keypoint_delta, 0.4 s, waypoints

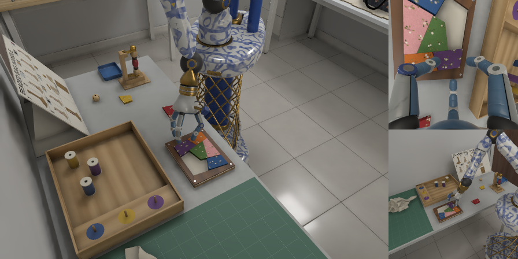R -39 752 734, -12 88 -45, -96 -22 -16, 58, tips 0 -37 147, 32 19 147, -32 19 146. Base. Camera 808, 0 70 71, 100 0 0

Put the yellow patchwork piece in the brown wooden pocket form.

R405505598435479455453449482t500501500i499500500m500500500 B500500500
